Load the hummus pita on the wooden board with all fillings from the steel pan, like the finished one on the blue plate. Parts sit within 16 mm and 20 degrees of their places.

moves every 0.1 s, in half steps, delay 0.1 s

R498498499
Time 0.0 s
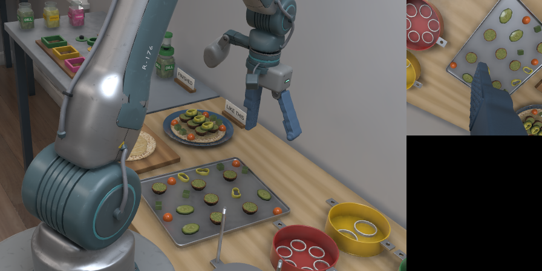C531 R544647502500600500421500562090e498529438

B501505500
B505517500
B509533500
B513546500
B515553500
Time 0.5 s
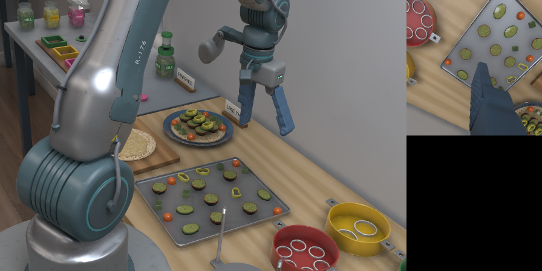C531 R537647512500600500421500562090e491529447

B515552500
B513544500
R502496491 B509531500
hold
hold
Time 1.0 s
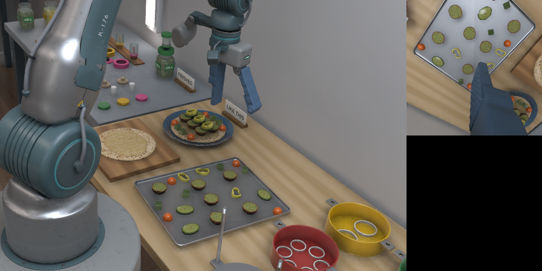C531 R525647529500600499421501562090e479528463

hold
hold
hold
hold
hold
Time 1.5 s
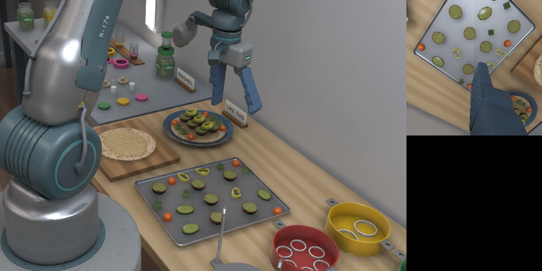C531 R525647528500600500421500562090e480529463

hold
R495542496504500505460
R490586497508500509460
R490612497507500510460
R491600496507500508468
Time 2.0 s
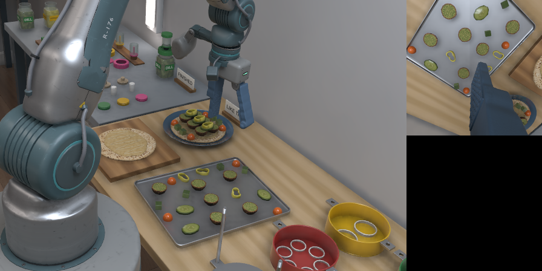C531 R524661528495600503422494562053e485533468

R494564495
hold
hold
R497496498
hold
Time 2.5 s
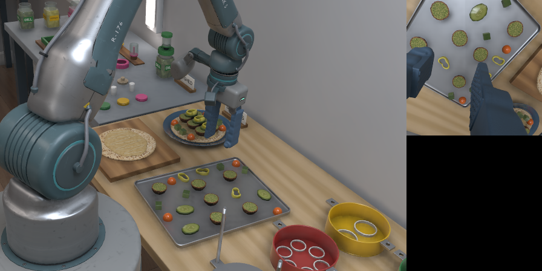C531 R523669527494600505422492562046e488535471

hold
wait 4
R498496496
hold
hold
R498496499
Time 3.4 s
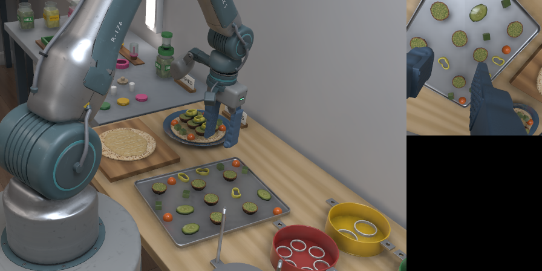C531 R523669527494600505422492562046e488535471

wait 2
R498500499
R500510497e503514502
R500522497e503528502
R498536496e503542502
R498546499e504548505
R498554499e507552508
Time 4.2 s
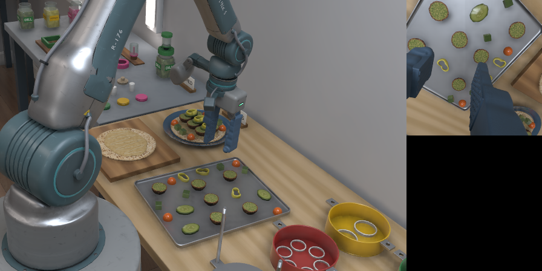C531 R523675527494600505422492562046e488542471

R498548499e505550506
R498542499e503546502
R498540499e502546501
R500542497e503548502
R500542497e503548502
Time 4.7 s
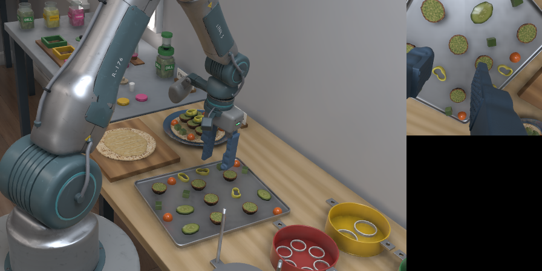C531 R523687527494600505422492562046e488554472

R498542499e503546502
R498540499e503546502
R498540499e503546502
R500540497e503546502
R500540497e503546502
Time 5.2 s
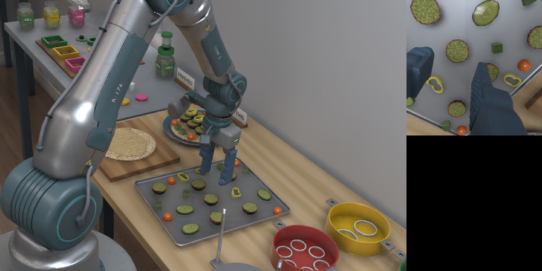C531 R523699527494600505422492562046e488565472

R498540499e503546502
R498540499e502546501
R498534499e501544498
R500522497e498536496
R498508499
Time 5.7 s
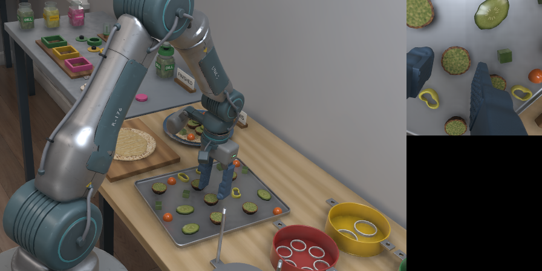C531 R523709527494600505422492562046e488575471

R498500499
hold
hold
hold
hold
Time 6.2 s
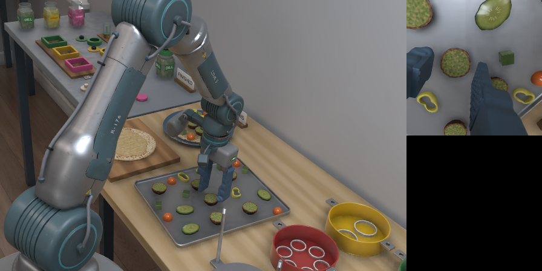C531 R523709527494600505422492562046e488576471

R500508497502500501500
R501518498
R501526498
R500526500
R500520497
R501514496
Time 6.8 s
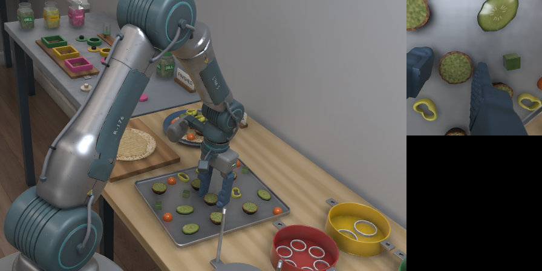C531 R523715527493600506422491562046e490578474

hold
hold
hold
R498498499500500500488
hold
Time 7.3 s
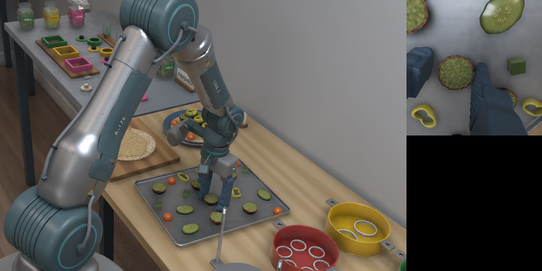C531 R524716527493600506422491562046e491579474

hold
hold
R498496499
R498492499
R498484499500500500496
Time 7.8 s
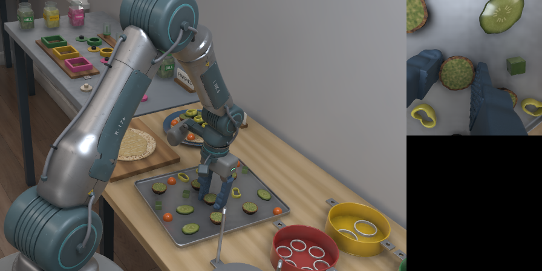C531 R523716527493600506422491562037e490579474

R500464497
R497446500
R488438509
R476444522
R456460545
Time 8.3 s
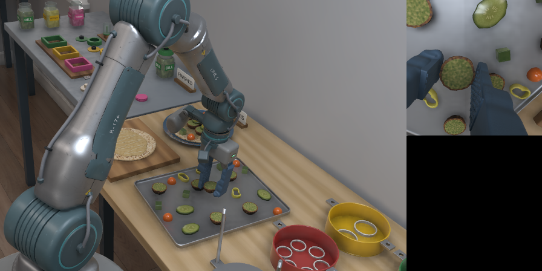C531 R521704529493600506422491562036e485574469

R439474565500502500500
R425488577
R422494581
R420498580
R420498580502502501500
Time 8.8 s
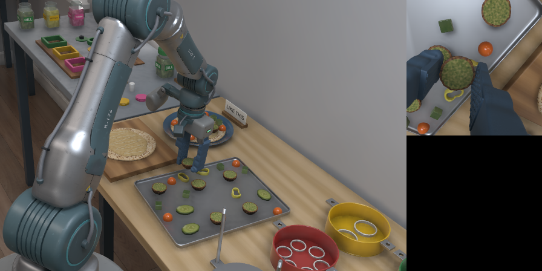C531 R504701548494600505422492563036e477576478

R421498579
R423498580
R423498580
R422498581502502501500
R421502579
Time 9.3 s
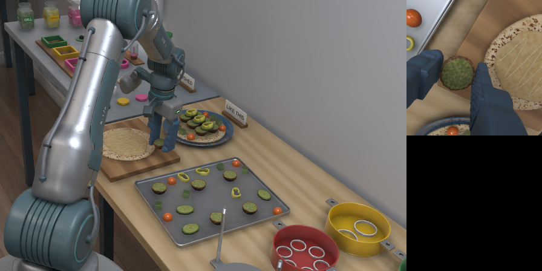C531 R484701569494600505423492564036e469582489

R424506578
R434512568
R444516558
R461514538502502501500
R476510522
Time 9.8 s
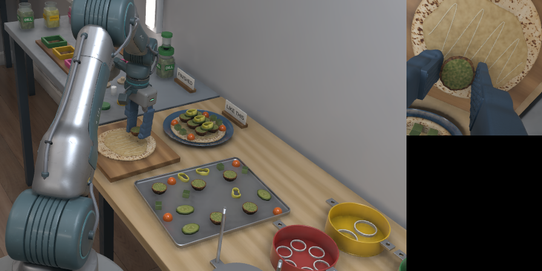C531 R468705585494600505424492564036e462592500

R491504508
hold
hold
R500496497
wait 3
R502496497
hold
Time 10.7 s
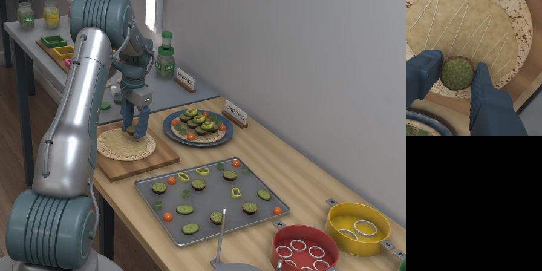C531 R467706587493600506424491565036e462593501

hold
hold
R498506493
R496516489
R496520489
R498516493
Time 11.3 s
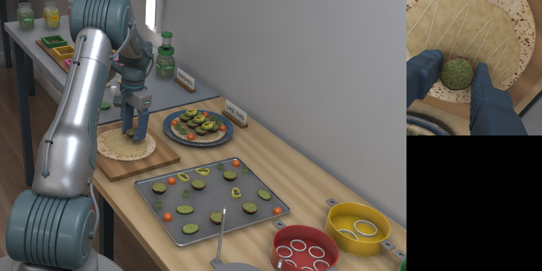C531 R466709586493600506424491565036e461593502

R500508497
hold
hold
hold
R500498497500498500510
hold
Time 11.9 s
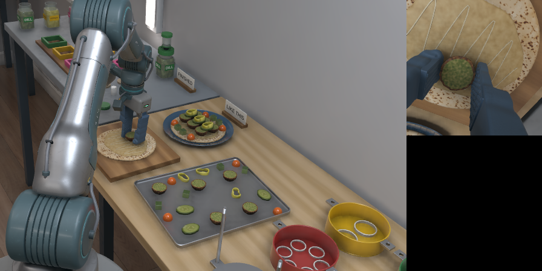C531 R466710586493600506424491564036e461594502

hold
hold
R500492497
R500488497
R498474499
